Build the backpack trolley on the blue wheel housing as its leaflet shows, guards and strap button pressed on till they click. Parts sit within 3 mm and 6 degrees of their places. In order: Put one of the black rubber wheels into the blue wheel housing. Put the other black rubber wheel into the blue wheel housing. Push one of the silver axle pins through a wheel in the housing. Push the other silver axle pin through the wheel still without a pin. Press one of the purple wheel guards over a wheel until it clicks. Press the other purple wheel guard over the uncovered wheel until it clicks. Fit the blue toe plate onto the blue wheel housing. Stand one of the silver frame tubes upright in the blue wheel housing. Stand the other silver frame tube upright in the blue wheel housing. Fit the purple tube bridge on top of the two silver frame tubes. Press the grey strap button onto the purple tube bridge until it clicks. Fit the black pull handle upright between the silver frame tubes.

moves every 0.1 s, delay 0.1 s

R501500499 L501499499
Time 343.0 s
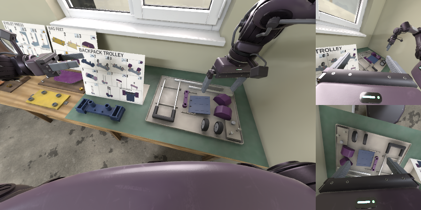C555 R560579324500600500400500493110e608502266 L427557344593507536536473411110e376578248 E496555

R501498499 L501497498
R501492499e499492502 L501492498e500492501
R501485499e499485502 L501485498e500484501
R501480499e499480502 L501479498e500480502
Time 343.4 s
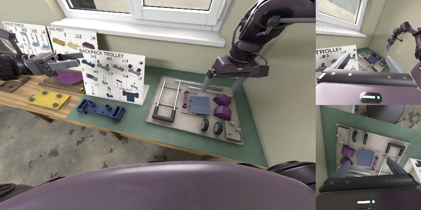C555 R560578324500600500400500493110e608502266 L427557344593507536536473411110e376579248 E496555

R501476498e498478501 L501475498e500478503
R500473499e498477500 L501473499e500477503
R500477499e498478501 L501477499e500478502
R501480499e499479502 L501480499e500479501
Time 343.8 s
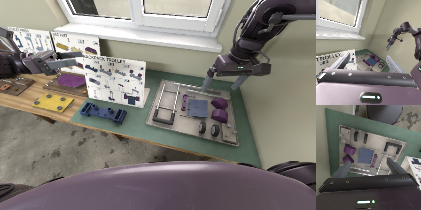C555 R560577324500600500400500493110e607502266 L427555344593507536536473411110e375579248 E496555

R501480499e499479502 L501480499e500479501
R501480499e499480502 L501480498e500479501
R501480499e499480502 L501479498e500479501
R501480499e499480502 L501478498e500479501
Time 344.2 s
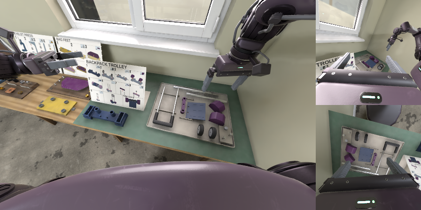C555 R560577324500600500400500493110e607502266 L427556344593507536536473411110e375579248 E496555

R501480499e499480502 L502480498e500480502
R501480499e499479502 L502480499e500480502
R501482499e499480502 L501482499e500480501
R501487498e500483503 L501487498e501482500
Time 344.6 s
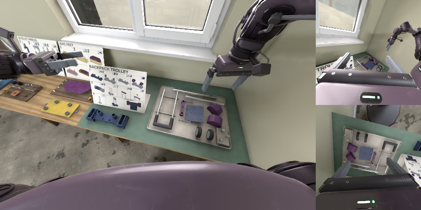C555 R560577324500600500400500493110e607502266 L427556344593507536536473411110e375579248 E496555

Re500491503 L501494498
hold
L501499499
hold
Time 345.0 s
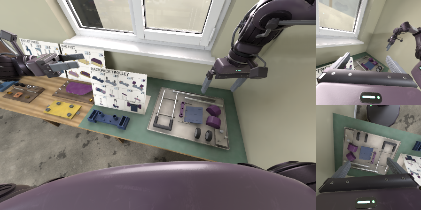C555 R560579324500600500400500493110e608502266 L427557344593507536536473411110e376579248 E496555

hold
hold
B500503500
B501509501
B502517502
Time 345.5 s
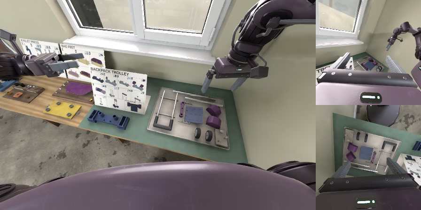C555 R560579324500600500400500493110e607502266 L427557344593507536536473411110e375578248 E496555

B503524503
B503531504
B503537505
B504543506
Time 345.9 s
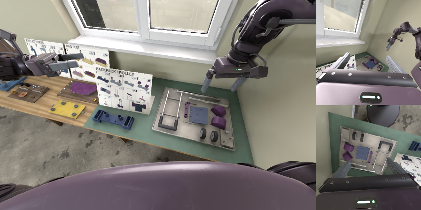C555 R560579324500600500400500493110e607502266 L427557344593507536536473411110e375578248 E496555

B505548506
R499499499 B505552506
B505555507
B506559508
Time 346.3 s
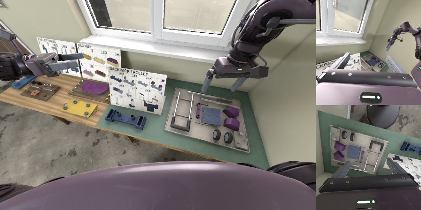C555 R560579324500600500400500493110e607502266 L427557344593507536536473411110e375578248 E496555

B506561508
B506562508
B506563508
B506563508
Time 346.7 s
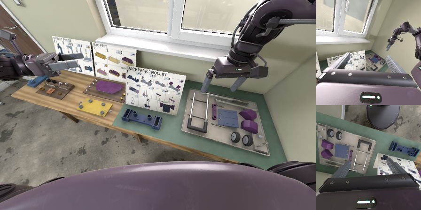C555 R560579324500600500400500493110e608502266 L427557344593507536536473411110e376578247 E496555

B506561508
B506559507
B505556507
B505552507
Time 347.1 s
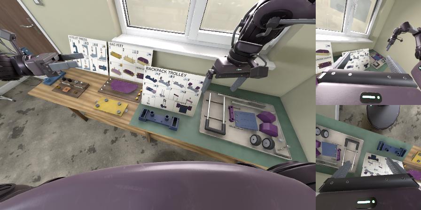C555 R560579324500600500400500493110e608502266 L427557344593507536536473411110e376578248 E496555

B505548506
B504543505
B503538505
B503532504
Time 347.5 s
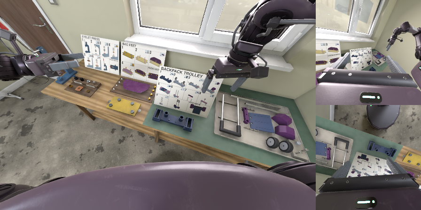C555 R560579324500600500400500493110e609502266 L427557344593507536536473411110e376579248 E496555

B503525503
B502518502
B501510502
hold
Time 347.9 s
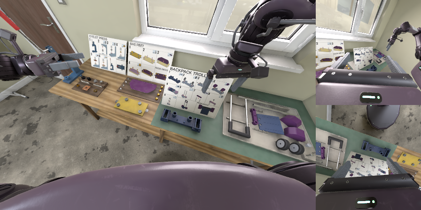C555 R561579324500600500400500493110e609502266 L427557344593507536536473411110e377579248 E496555

hold
hold
hold
hold
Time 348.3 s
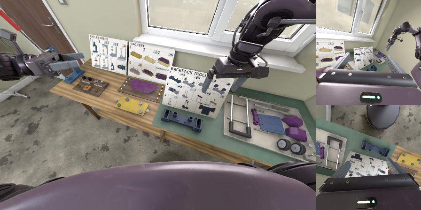C555 R560579324500600500400500493110e607502266 L427557344593507536536473411110e375579248 E496555

hold
hold
hold
hold
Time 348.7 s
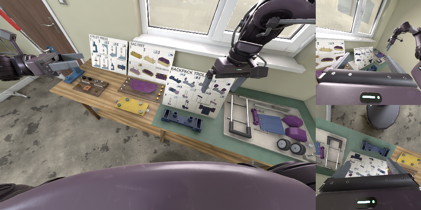C555 R560579324500600500400500493110e608502266 L427557344593507536536473411110e376578248 E496555

E489500
E464499
E434497
E413496
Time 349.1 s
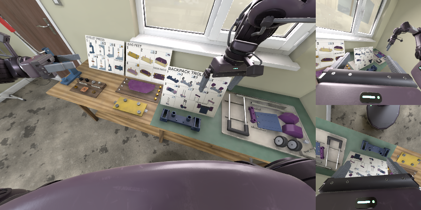C555 R555579327500600500401500488110e606502271 L421557340591507540541473413110e375578242 E493555

E413496
E434498
hold
hold
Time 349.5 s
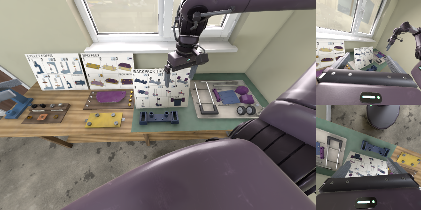C554 R520579340500600500411500455110e586502305 L389557306572507569568473432110e380579198 E473554

hold
hold
hold
hold
R500500500500500501460 L502500499
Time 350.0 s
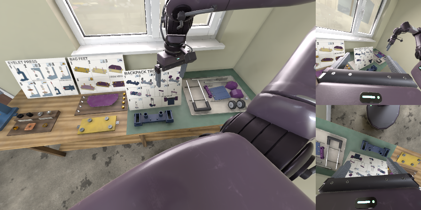C554 R514579341500600500414500450110e582502310 L385557300568507573572473436110e382579191 E470554

R494499501499499504460 L507505501499500501500
R486497504498499509460e506513508 L513512504499500503500
R474494508497498517500e512525514 L520521508498500505500
R464493512495497525500e516536518 L526528511497500507500
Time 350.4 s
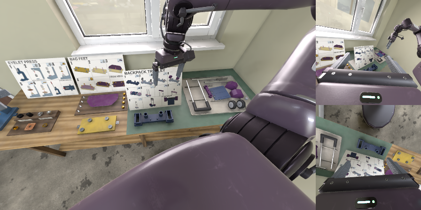C554 R509578342490599498415490449105e584504312 L389561302567510573573474436110e383580191 E470554

R459491514494496528460e515540518 L529531513496500508500
R458490515494497529460e513538514 L529532512496501507500
R462490514495498530465e515539509 L528531511496501507500
R468490513497499530500 L528531511496500507500
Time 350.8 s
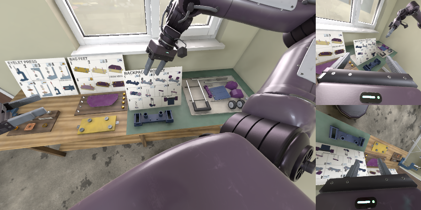C554 R490575348451586488429453447047e590520318 L400575307566522572575478437110e384584191 E470554

R478492513499501530500 L529531511497500508500
R487493512500502530500 L528531510497500508500
R498495511502504530500 L528531511496500507500
R506497511503506529500 L528532511496500507500
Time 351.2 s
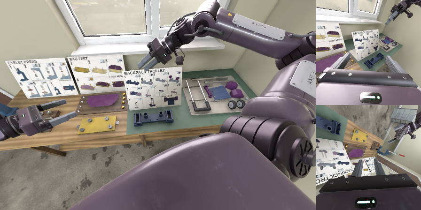C554 R482572355419557488456426449034e599537317 L413590313563533570577484438110e386587193 E470554

R515499511504508529500 L527531511496500507500
R523501510505510529500 L526531511496500507500
R529503509506511526500 L527531511497501508500
R533505509506511523500 L527531511497501508500e508515520
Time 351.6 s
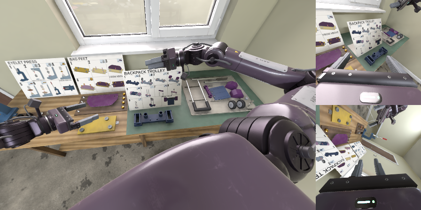C554 R489572360402518502483416448034e611553303 L425604318560544567578488439110e387591198 E470554

R539508508507511519500e513508470 L526531511496500507500
R543510508507512515500e511503472 L526531511496500507500
R547513507507513510500e509500473 L526531511496500507500
R551515507507514506500e507503471 L526531511496500507500
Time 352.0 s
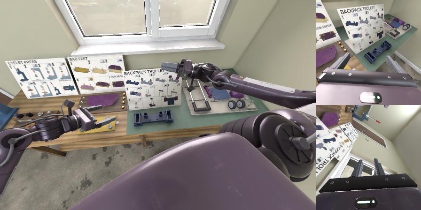C554 R507576364402492521494420441034e617558288 L436618324555554564578494438110e390597207 E470554

R554517506507513503500 L526530511497500508500
R556517505508512500500 L525530510497500507500
R556519504508511496500 L519523507497500505500
R554520503509509493500 L512515504498500504500
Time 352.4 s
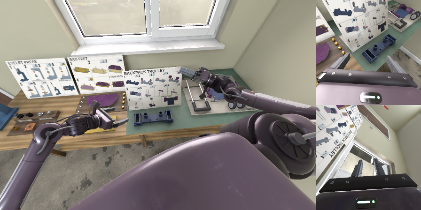C554 R531584367409486538484427434034e620559274 L448632329549563561579499438110e395603215 E470554

R553521502511506489500 L506507501
R554523502512504484500
R554524501513502481500
R554525501513500478500
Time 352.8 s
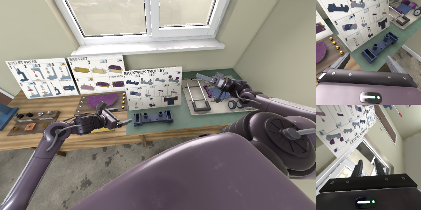C554 R556594369410497544465444425034e621556267 L450635330547565560579500438110e397604218 E470554

R552525500513499477500
R550524500513498477500
R547523500514496477500
R544522499514495477500
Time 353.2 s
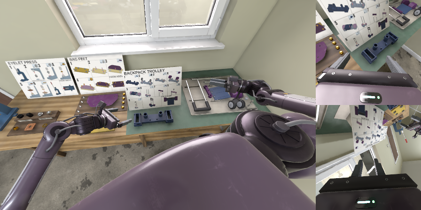C554 R579606369412519544453476415034e621548269 L450635330547565560579500438110e397604218 E470554

R539521499515493477500
R536520498515491477500
R534519498514489477500
R533518498514488477500
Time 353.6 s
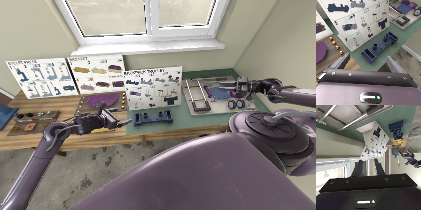C554 R597615369417540540461512408034e619542277 L450635330547565560579500438110e397604218 E470554

R532518498515488477500
R532518498515488476500
R532517498514488476500
R532517498514488477500
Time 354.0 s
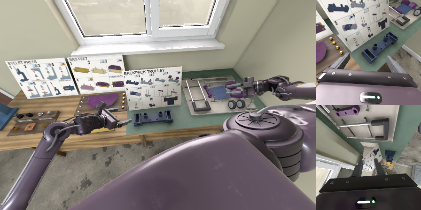C554 R611624369428560536489541410034e617538286 L450635330547565560579500438110e397604218 E470554

R532517498514487478500
R532517498514486478500
R531517498514486477500
R530516498513486477500
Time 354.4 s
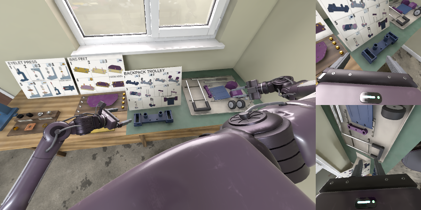C554 R626632368444574537524558422034e614537292 L450635330547565560579500438110e397604218 E470554

R529515498512484478500
R528514498512484478500
R528514498512484478500
R528514498511483478500
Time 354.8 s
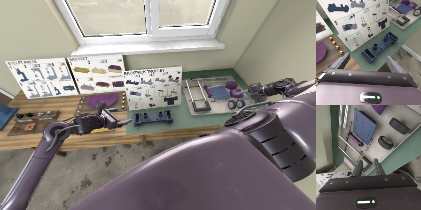C554 R638639368461583541561556443034e612538297 L450635330547565560579500438110e397604218 E470554

R527514498510482479500
R526514498510482479500
R525514498511482478500
R525513498511482478500
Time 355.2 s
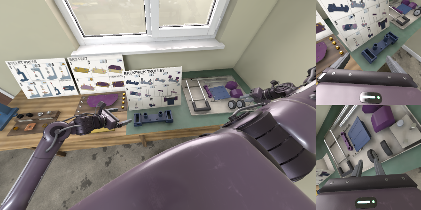C554 R650646368477586545588538472034e611542300 L450635330547565560579500438110e397604218 E470554

R526512498510482478500
R525512498509483479500
R520510499508486482500
R514508499507489487500
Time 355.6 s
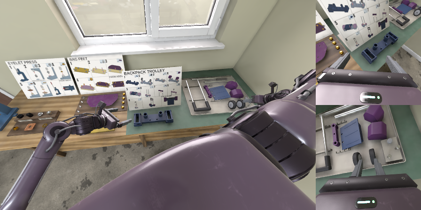C554 R661652368491584554600509502034e611549301 L450635330547565560579500438110e397604218 E470554

R508504500504494493500
hold
R500499500
hold
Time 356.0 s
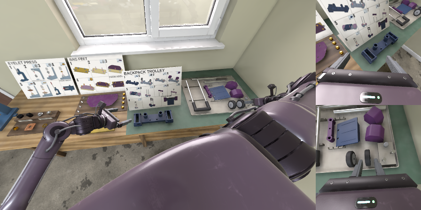C554 R665654368494582557600500510034e611554301 L450635330547565560579500438110e396604218 E470554

hold
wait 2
R499498498
R498497497 L499499498
hold
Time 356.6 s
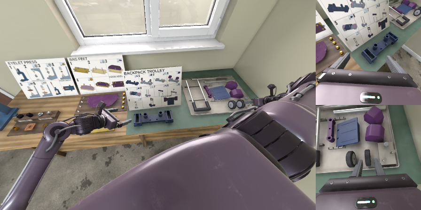C554 R664654368494582557600500509034e611555301 L450635330547565560579500438110e396604218 E470554

hold
hold
R498506504
R497512508
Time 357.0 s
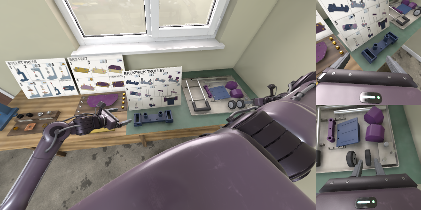C554 R664654368495582557600500509034e611554301 L449635330547565560579500438110e396604218 E470554

R497515510
R498514510
R498513509 L500499498
R498510506 L500499498
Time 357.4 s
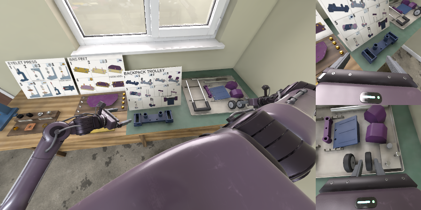C554 R663661373494582557600500510034e610563301 L449635330547565560579500438110e396604218 E470554

hold
hold
R499498499
R499499499500499500466
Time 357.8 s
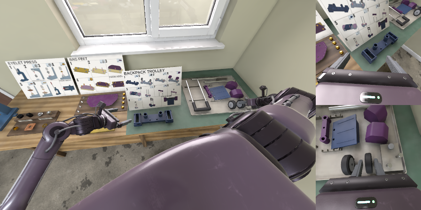C554 R663663375494582557600500509034e609569300 L449635330547565560579500438110e396604218 E470554

hold
hold
hold
hold
